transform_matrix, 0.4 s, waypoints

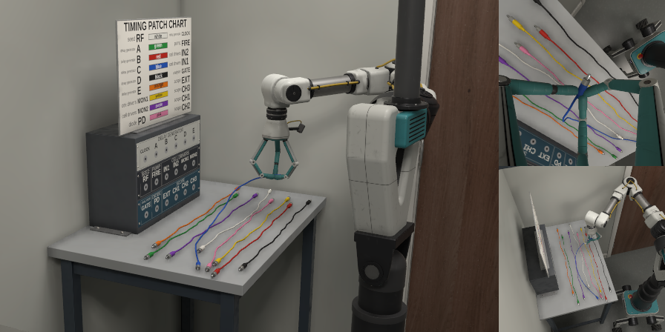R 458 -327 110, 0 0 -100, -40 92 0, 5, tips 0 -13 166, 6 6 166, -5 5 165. Base. Camera -414 1269 656, 50 -83 -26, -85 -52 2
matrix: -0.918 -0.397 -0.005 0.458 -0.397 0.918 0.003 -0.327 0.003 0.005 -1.000 0.110; gripper: 0.005; thumb: 0.000 -0.013 0.166; index: 0.006 0.006 0.166; middle: -0.005 0.005 0.165
base: 0.000 0.000 0.000

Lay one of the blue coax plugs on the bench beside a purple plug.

matrix: -0.597 -0.802 -0.001 0.502 -0.802 0.597 0.000 -0.383 0.001 0.001 -1.000 0.091; gripper: 0.000; thumb: 0.000 -0.001 0.160; index: 0.000 -0.007 0.159; middle: -0.003 -0.004 0.162
